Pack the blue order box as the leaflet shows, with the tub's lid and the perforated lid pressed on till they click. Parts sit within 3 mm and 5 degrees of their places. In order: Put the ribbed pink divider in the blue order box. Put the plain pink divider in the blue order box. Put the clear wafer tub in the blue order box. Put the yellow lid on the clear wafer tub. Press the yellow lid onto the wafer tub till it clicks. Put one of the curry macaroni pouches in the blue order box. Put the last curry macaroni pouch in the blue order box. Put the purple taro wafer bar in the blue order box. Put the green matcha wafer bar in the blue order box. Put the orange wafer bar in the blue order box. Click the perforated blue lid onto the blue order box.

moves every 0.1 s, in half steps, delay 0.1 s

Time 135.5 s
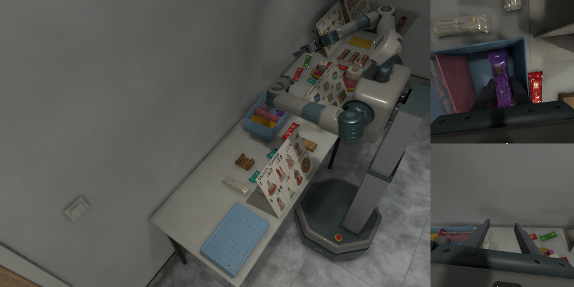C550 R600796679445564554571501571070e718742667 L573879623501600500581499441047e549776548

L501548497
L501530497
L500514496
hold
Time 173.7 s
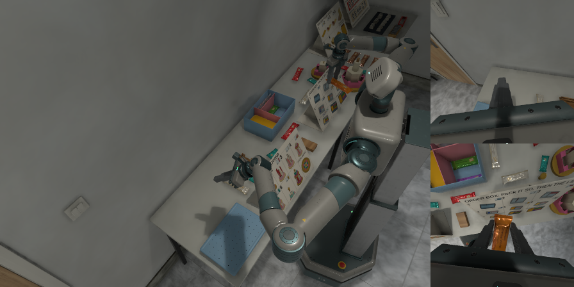C550 R641811617500600501580499560047e727757606 L466796439426564522529500596000e530744341

R331448478498414500500
R331450484500412500500
R328452493500414502500
R329456497500414502500
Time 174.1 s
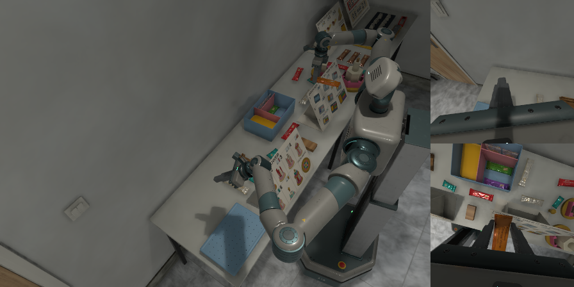C550 R614803614501600500544500590047e701749622 L466796439426564522529500596000e531745341

R328460499500416502500
R326466501500416502500e324454527
R328486501500420502500
R333514502500422502500
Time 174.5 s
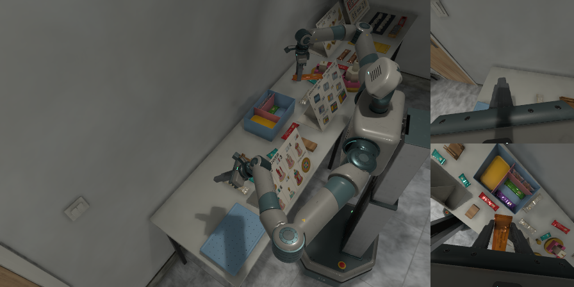C550 R588797614501600499500501600047e673742630 L466796439426564522529500596000e531745341

R349556503502424502500
R374596503502426502500
R411632503501430504500
R443656502501434504500
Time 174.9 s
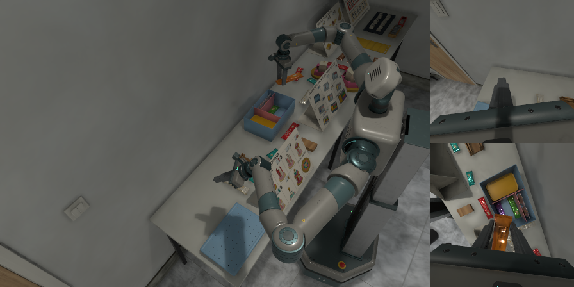C550 R564806615501600500460501592047e649741630 L466796439426564522529500596000e531745341

R472670504501438504500e465560498
R490674502500442502500
R498670502500450502500
R502658502500458502500
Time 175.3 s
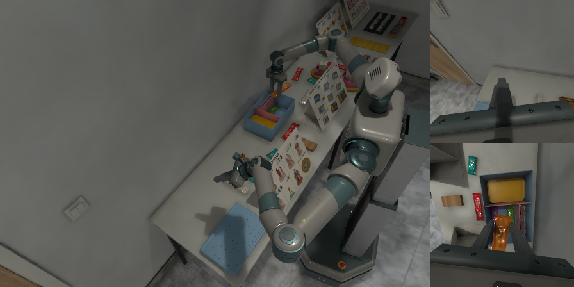C550 R558831615501600500432501573047e641749630 L466796439426564522529500596000e531745341

R504630501500468502500
R506600501500476502500
R504560501
hold
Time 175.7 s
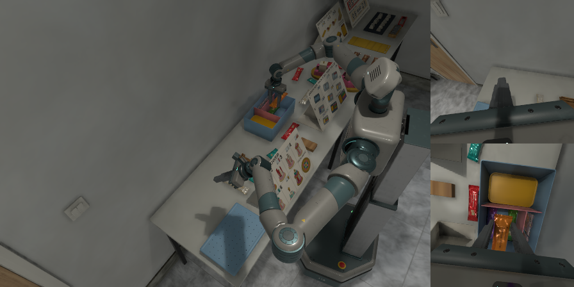C550 R558851615500600499420500560047e639758629 L466796439426564522529500596000e531745341

hold
hold
R504500499
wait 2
R502498500
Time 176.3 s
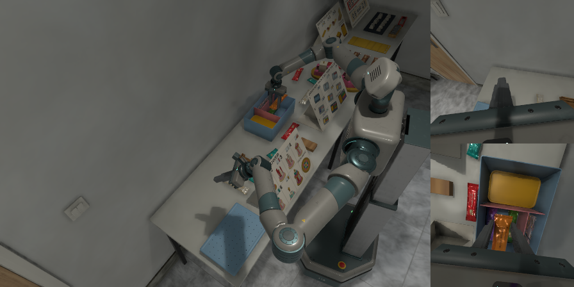C550 R558854615500600500419500559047e639760629 L466796439426564522529500596000e531745341

R502500500498500502500
R502502502492500508500
R504516501486500511500
R505540503484498512500
R504566501486498509500
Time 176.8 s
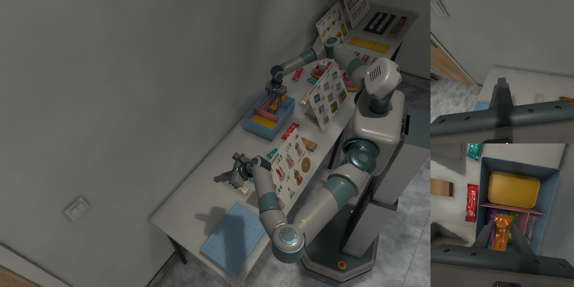C550 R559855615497600497419500559047e641761629 L466796439426564522529500596000e531745341

R503586503e492536493
R502598502
R500602500
R500592500
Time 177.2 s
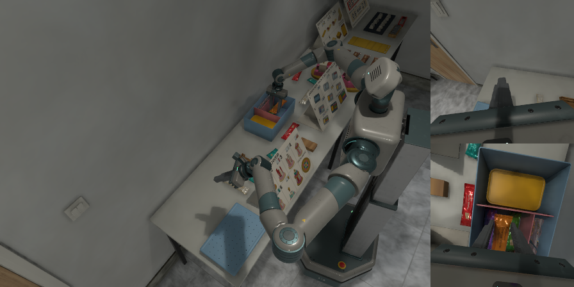C550 R559867616494599490418501558047e642766629 L466796439426564522529500596000e531745341

R502578500
R502560500
R504546499
R502530500
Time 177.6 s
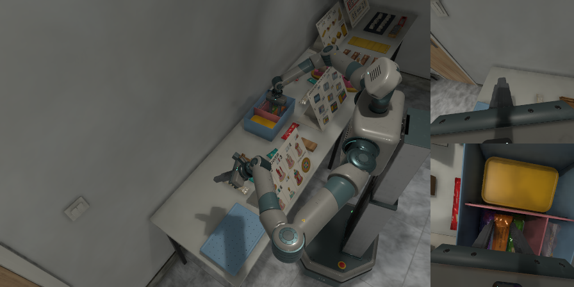C550 R559880616494599490418501558047e638772627 L466796439426564522529500596000e531745341

hold
hold
hold
hold
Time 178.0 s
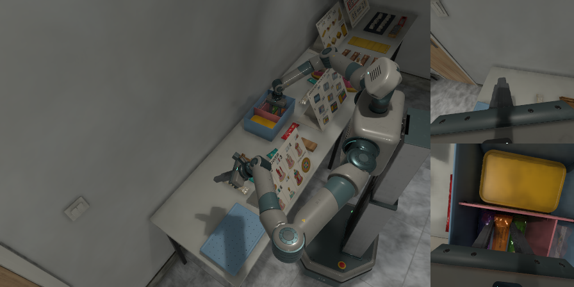C550 R559884616493599490418500558047e637774626 L466796439426564522529500596000e531745341

R502498500500500500514
R502498500500500500509
hold
hold
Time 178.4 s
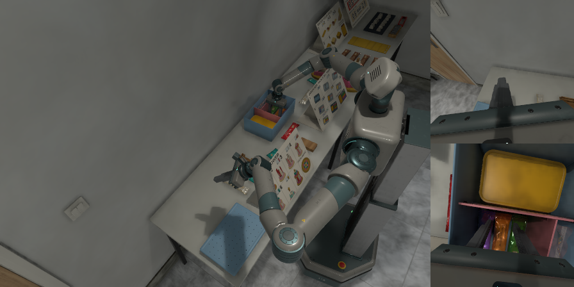C550 R559884616493599490418500558061e637774626 L466796439426564522529500596000e531745341

hold
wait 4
R502488500
R502478500500502502500
R502460500
